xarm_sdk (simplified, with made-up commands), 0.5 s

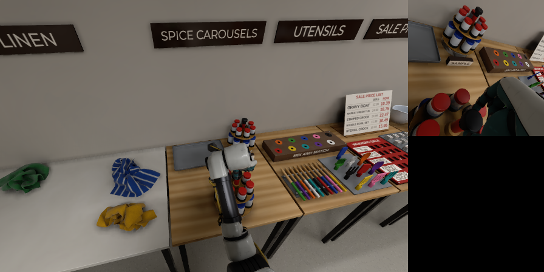R 465 -289 231, 0 1 -100, 66 -75 -1, 17, tips 15 25 124, 16 70 125, 6 44 64, -10 41 57, -21 41 52. Base. Head -16 38. Camera 74 -26 781, 75 -22 -62, -28 -96 0
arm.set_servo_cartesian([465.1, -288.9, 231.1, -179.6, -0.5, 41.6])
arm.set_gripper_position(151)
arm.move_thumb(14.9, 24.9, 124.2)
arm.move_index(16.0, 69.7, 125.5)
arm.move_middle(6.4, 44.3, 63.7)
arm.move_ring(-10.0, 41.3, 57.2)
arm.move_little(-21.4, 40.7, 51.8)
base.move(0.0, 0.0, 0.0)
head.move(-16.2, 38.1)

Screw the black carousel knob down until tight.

arm.set_servo_cartesian([466.0, -288.7, 230.9, -179.9, 0.2, 0.7])
arm.set_gripper_position(170)
arm.move_thumb(15.0, 22.6, 124.3)
arm.move_index(16.1, 71.7, 125.4)
arm.move_middle(6.3, 44.6, 62.9)
arm.move_ring(-10.2, 41.3, 57.4)
arm.move_little(-21.7, 40.9, 52.0)
head.move(-16.4, 38.1)
